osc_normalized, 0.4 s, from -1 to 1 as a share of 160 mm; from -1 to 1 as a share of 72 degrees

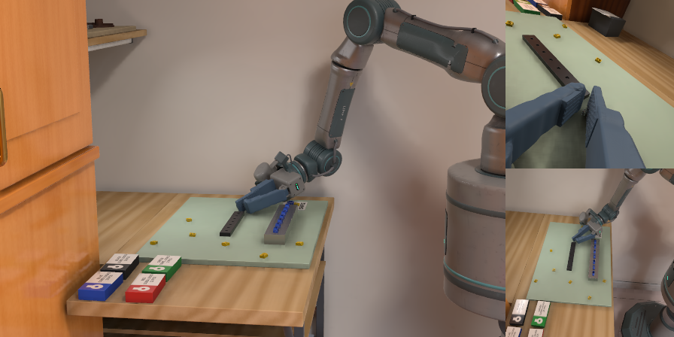R 671 -12 32, 51 77 -37, 85 -53 5, 8. Base. Camera -243 1725 536, 44 -87 -21, -89 -45 -1

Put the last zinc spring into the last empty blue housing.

[-0.006, 0.000, -0.012, 0.002, 0.001, 0.001, 0.82, 0.000, 0.000, 0.000]
